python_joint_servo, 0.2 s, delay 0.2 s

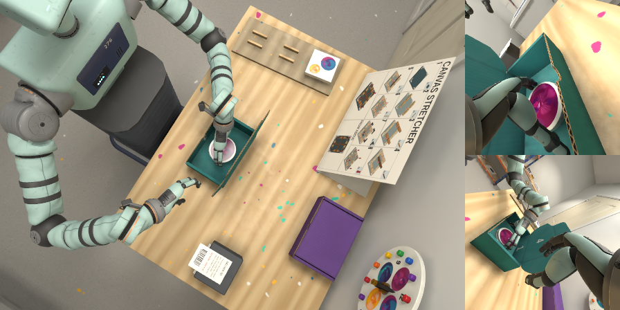R joints 34 57 -9 115 116 -77 -22, 475 -193 1033, 33 25 -91, 15 94 31, 50, tips 13 8 104, 18 71 105, 3 71 105. L joints 43 19 -35 101 73 -98 16, 463 1 869, 5 9 -100, -38 92 6, 81, tips 12 26 94, 18 -106 94, 3 -106 94. Torso joints 253. Base. Camera 608 -183 1902, -9 17 -98, 86 50 1
right.servo_j([0.599, 1.000, -0.158, 2.001, 2.018, -1.351, -0.376])
right.gripper.move(0.050)
right.move_thumb(0.013, 0.008, 0.104)
right.move_index(0.018, 0.071, 0.105)
right.move_middle(0.003, 0.071, 0.105)
left.servo_j([0.757, 0.331, -0.614, 1.764, 1.281, -1.703, 0.282])
left.gripper.move(0.081)
left.move_thumb(0.012, 0.026, 0.094)
left.move_index(0.018, -0.106, 0.094)
left.move_middle(0.003, -0.106, 0.094)
torso.move(0.253)
base.move(0.000, 0.000, 0.000)

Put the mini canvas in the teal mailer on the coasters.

right.servo_j([0.600, 1.000, -0.157, 2.001, 2.018, -1.351, -0.375])
left.servo_j([0.809, 0.347, -0.598, 1.805, 1.356, -1.782, 0.363])
left.move_thumb(0.012, 0.028, 0.093)
left.move_index(0.018, -0.106, 0.093)
